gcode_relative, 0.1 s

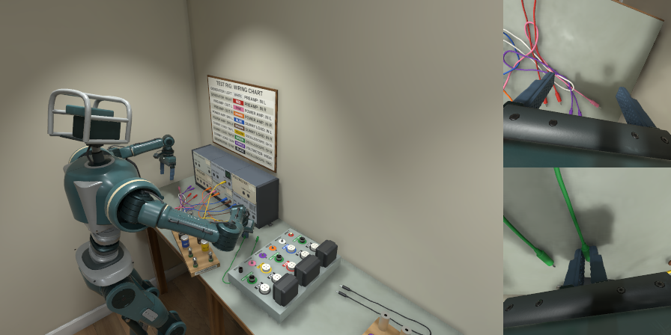R 537 -201 815, 34 20 -92, -51 86 0, 10. L 460 394 958, -21 -1 -98, -2 100 0, 98. Base. Camera -243 -1115 1779, 60 66 -44, 73 -68 -2

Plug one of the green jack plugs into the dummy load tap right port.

T1 G91 G1 X-0.6 Y2.3 Z8.0 A0.0 B0.0 C-1.0 S0.0
